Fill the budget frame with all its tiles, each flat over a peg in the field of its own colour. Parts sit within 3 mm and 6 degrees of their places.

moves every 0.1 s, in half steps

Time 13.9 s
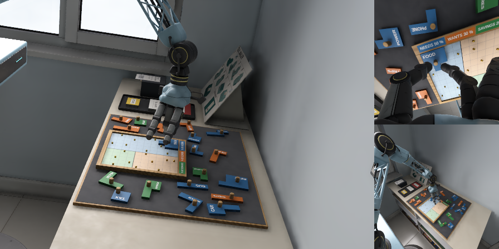C523 R510655600499600494468494405020t500477676i530623659m500520678r470623659e430504623

R561490485498452502500i500502498r500502498
R583498482498434502500i500503497r500503497
R585508480498434502500
R571514483500444500500
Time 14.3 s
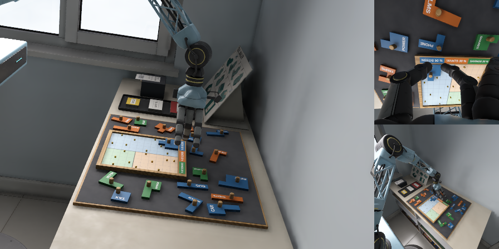C523 R524654596499600493507493401020t500477676i530622659m500520678r470622659e439508616

R548516490500462500500
R530516493500476498500i500504496
R514510497500488498500r500504496
R506504500
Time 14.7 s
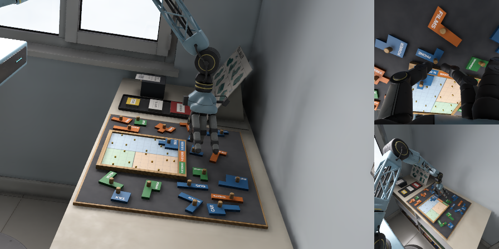C523 R531657595501600492528492404020t500477676i530622659m500520678r470622659e445511612

hold
hold
hold
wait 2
R498516500
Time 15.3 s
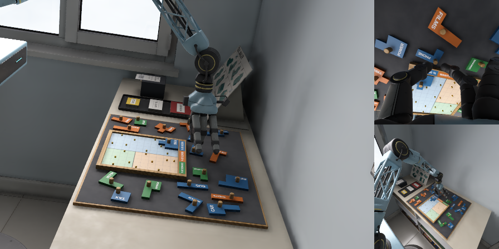C523 R532657595501600493528492404020t500477676i530622659m500520678r470622659e445511612

R496532500
R496536500
R500526500t500502500i500502498m500498500r500502498
R500514500t500505500m500495500
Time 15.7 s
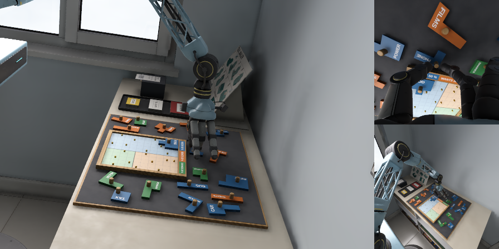C523 R531663595501600492527492404019t500478676i530622659m500520678r470622659e447515612

R500508500m500495500
Rt500505500i500503497m500494500r500503497
Rt500505500m500498500
Rt500505500m500500499
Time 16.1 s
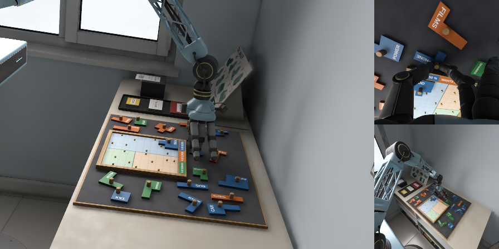C523 R531664595501600493527493404010t500483676i530620661m500517679r470621661e447515612

Rt500501499m500495498
R500498498t500502499i500500499m500491497r500500499
R500492498i500498502r500498502
R500476500t500503499i500497503r500497503e490490504
R498464500500498500500i500498501m500494498r500498502e484480505
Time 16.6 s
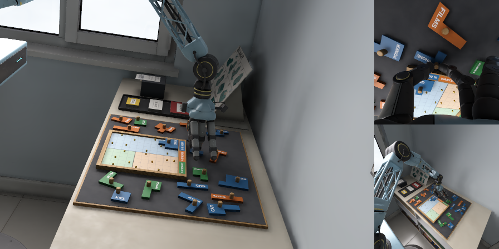C523 R531662595501600493527493404009t500482676i530617664m500514678r470617664e446514612

R494454500500492500500t500504498i500498501
R488454501500482500500i500497502r500498501
R476464505500466502500i500494504r500499501
R464476506498450502500
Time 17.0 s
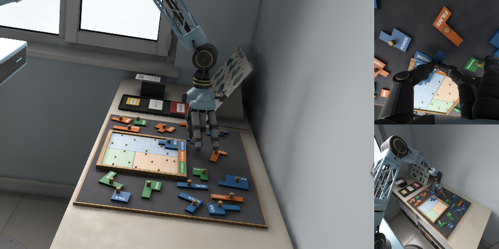C523 R529654595502600493539493408009t500483676i530613667m500514678r470611668e442506611

R454490506498434500500
R446496508500424500500i500496502
R442498509500418502500
R444498507498418502500i500497502
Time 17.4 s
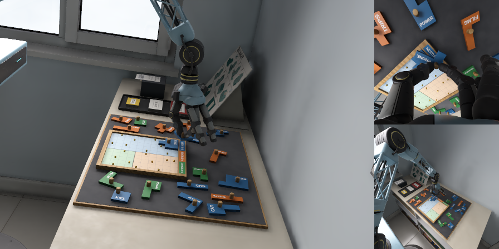C523 R519652597505600494579493439009t500483676i530607670m500514678r470613667e439496604

R444500509500418502500
R444500509500418502500
R444500507500418500500
R442500507500418500500
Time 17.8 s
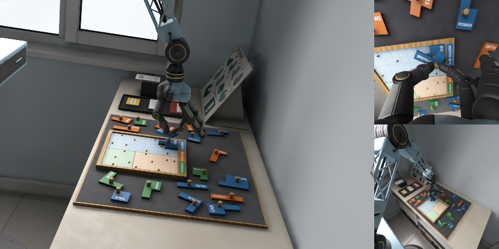C523 R507652599507600497599493493009t500483676i530606671m500514678r470613667e437488594

R442498509500418502500
R444498507500418502500
R444500509500418502500
R444500509500418502500
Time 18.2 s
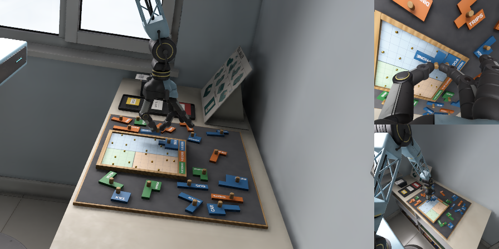C523 R496652601507600502587493549009t500483676i530605671m500514678r470613667e436482584

R444500509500420502500
R446500506500420502500
R444500507498418502500
R444500507498418502500
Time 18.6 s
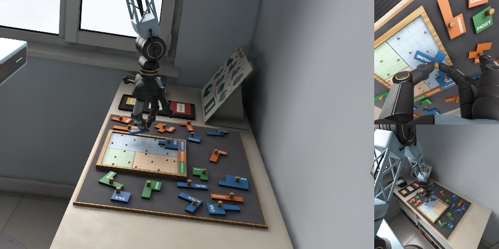C523 R485652602504600504546494589009t500483676i530605671m500514678r470613667e436479575

R444500509500418504500
R446500508500420504500
R450500506500424502500e501496476
R452500508500432502500
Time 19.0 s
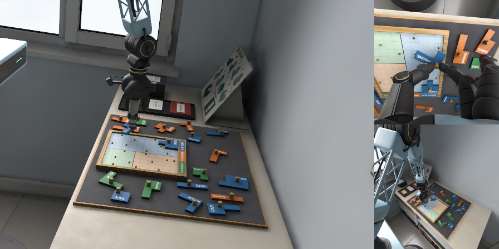C523 R474652604500600505491495599009t500483676i530605671m500514678r470613667e437478569

R462502508500444502500
R472506503500458502500
R482514503500472502500
R488518503500484502500
